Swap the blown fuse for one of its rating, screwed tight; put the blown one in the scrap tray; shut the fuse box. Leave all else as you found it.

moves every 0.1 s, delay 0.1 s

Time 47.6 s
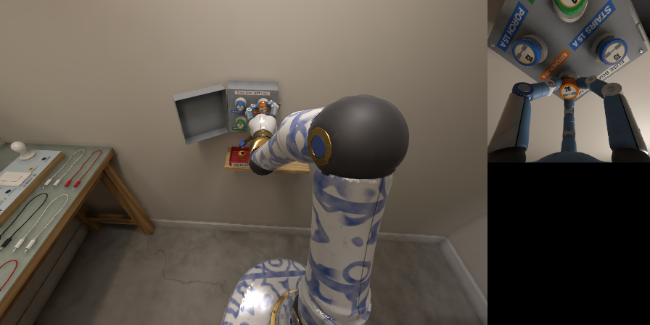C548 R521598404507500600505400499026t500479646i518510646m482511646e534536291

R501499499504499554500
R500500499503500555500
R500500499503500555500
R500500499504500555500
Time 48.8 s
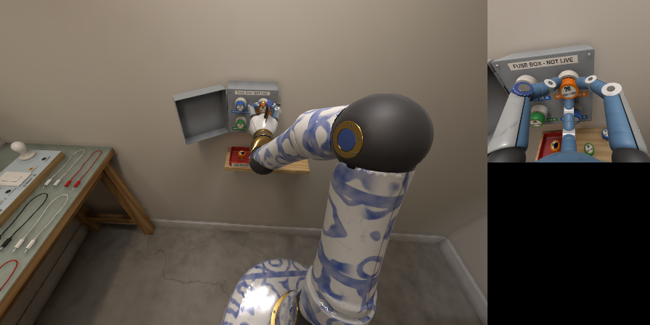C548 R520598404507500600567574495026t500479646i518510646m482511646e542537293

R500500499501500517500
hold
hold
R500500499500500501500t500515493i480490489m518488489
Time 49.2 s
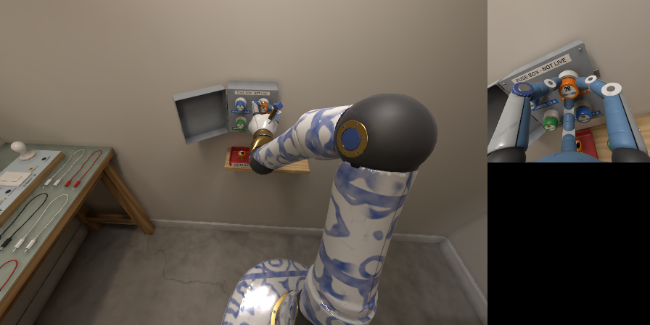C548 R520598404507500600559581496026t500479646i518510646m482511646e542537294

R500500499501500502500t500505498i493496497m506496497
R500500499500500499500t500499500i501500500m499500500
R500500499500500494500t500499500m499500500
R500499500499500485500t500499500i501501500m499501500
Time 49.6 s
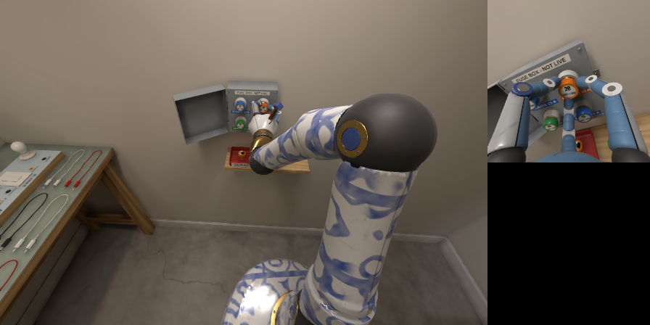C548 R520598404507500600561579496030t500477646i520511646m480511646e542537294

R500500500498500476500t500498500i501501500m499501500
R500500500498500463500t500496500i504502500m496503500
R500500500497500452500t500494500i505503500m496503500
R500499500496500447500t500496500i504502500
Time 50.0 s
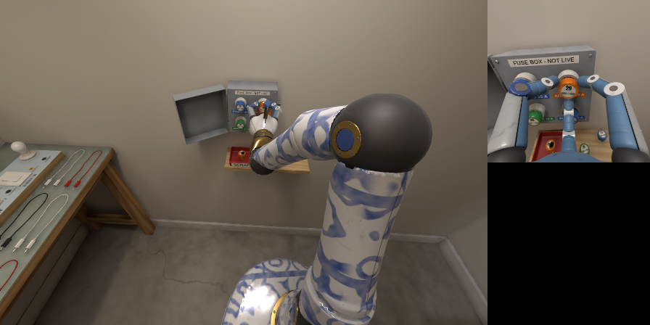C548 R520598404507500600596528493040t500472646i523514646m476514646e540537293

R500499499496500446500m498501500
R500500500497500447500
R500500500497500447500
R500500500497500447500
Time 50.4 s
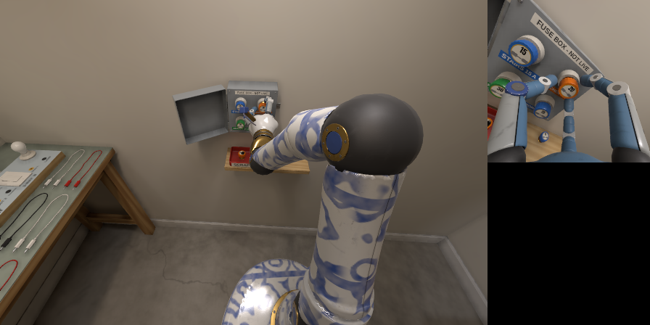C548 R521598404507500600591459494042t500471646i525514646m475515646e537537292

R500500500496500447500
R500500500496500447500
R500499500497500446500
R500499500497500447500
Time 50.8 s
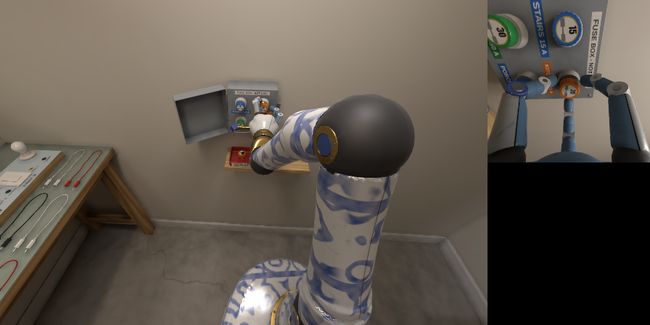C548 R521598404506500600533406498042t500471646i525514646m475515646e534536291

R500500500496501447500
R500500500496501447500
R500500500497500446500
R500500500497500447500
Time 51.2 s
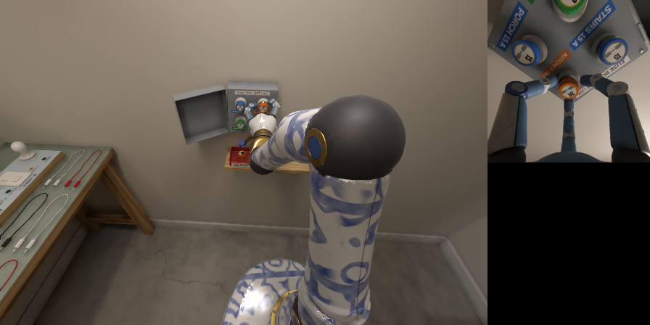C548 R520598404507500600455411503042t500471646i525514646m475515646e532536291

R500500500497500449500t500502500i498499500m502499500
R500499500497500458500t500508500i493496500m507496500
R500499500498500470500t500502499i497498499m503498499
R500500500499500485500t500510496i487492494m513492494
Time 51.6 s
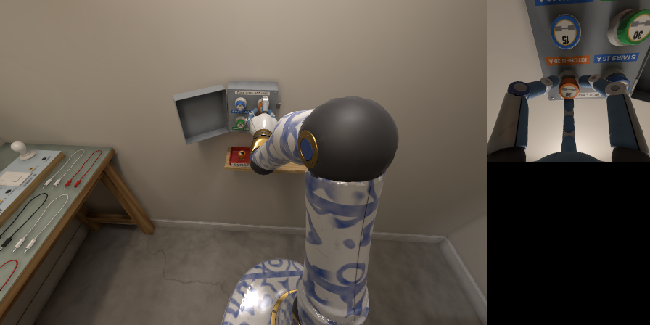C548 R520598404506500600410456506032t500475646i520512646m480512646e530536290

R500500500500501498500t500503500i498498500m503498500
R501500499500501504500t500497501i502501501m498501501
R501500499500500507500t500506498i490494496m510494496
R500500501501500515500t500517492i478487487m522487487e505500502
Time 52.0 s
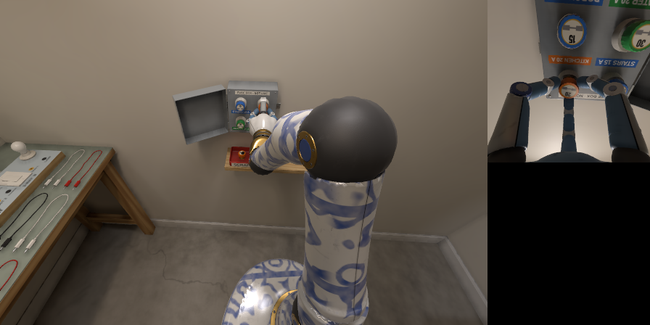C548 R520598404507500600412452506029t500477646i520511646m481511646e530536290

R500500501502500524500t500522489i471484481m528483481
R501500500502500537500t500521489
R501500500503500547500i473485482m527484482
R501500500504500551500
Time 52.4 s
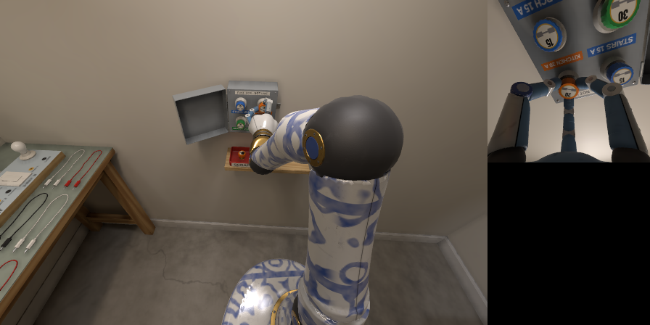C548 R521598404507500600448415504026t500479645i518510645m482511645e532536291

R500500500504500552500
R500500500503499552500
R500500500503499553500
R500500500503500553500
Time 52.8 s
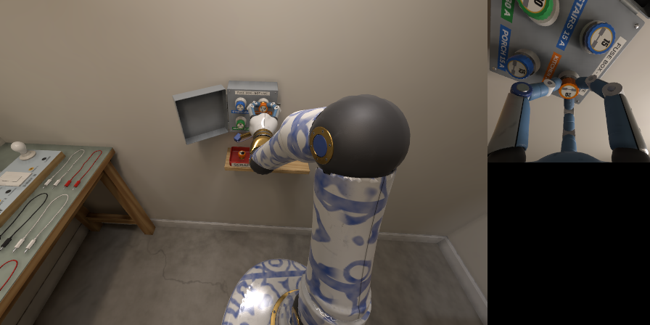C548 R520598404507500600533406498026t500479645i518510645m482511645e534536291

R500500500504500553500
R500500500504500552500
R500500500503500552500
R500500500503500553500
